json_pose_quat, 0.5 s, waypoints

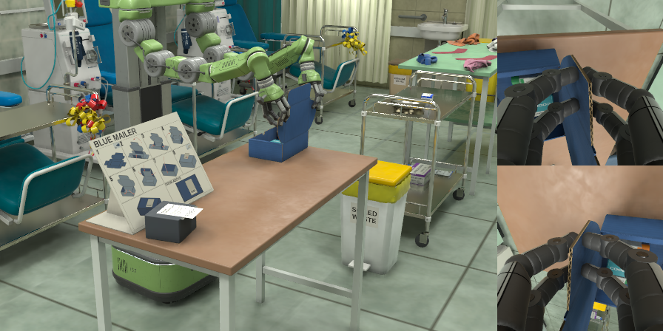R 739 -92 176, 26 24 -93, -95 -13 -30, 0, tips 19 -7 146, 18 9 146, -18 7 146, -18 -8 146. L 701 198 175, 31 -17 -94, 95 13 29, 0, tips 18 7 146, 18 -8 146, -18 -7 146, -18 8 146. Base. Camera 2085 -2027 794, -58 75 -32, 79 61 0
{"right": {"position": [0.739, -0.092, 0.176], "rotation": [0.181, -0.750, 0.636, -0.021], "gripper": 0.000, "thumb": [0.019, -0.007, 0.146], "index": [0.018, 0.009, 0.146], "middle": [-0.018, 0.007, 0.146], "ring": [-0.018, -0.008, 0.146]}, "left": {"position": [0.701, 0.198, 0.175], "rotation": [0.175, 0.657, 0.732, 0.041], "gripper": 0.000, "thumb": [0.018, 0.007, 0.146], "index": [0.018, -0.008, 0.146], "middle": [-0.018, -0.007, 0.146], "ring": [-0.018, 0.008, 0.146]}, "base": [0.000, 0.000, 0.000]}

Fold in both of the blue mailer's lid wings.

{"right": {"position": [0.719, -0.093, 0.176], "rotation": [0.150, -0.637, 0.756, -0.015], "thumb": [0.019, 0.002, 0.142], "index": [0.018, -0.004, 0.140], "middle": [-0.018, -0.006, 0.140], "ring": [-0.018, 0.006, 0.140]}, "left": {"position": [0.683, 0.192, 0.176], "rotation": [0.144, 0.530, 0.835, 0.034], "thumb": [0.018, -0.003, 0.142], "index": [0.018, 0.006, 0.140], "middle": [-0.018, 0.005, 0.140], "ring": [-0.018, -0.006, 0.140]}}
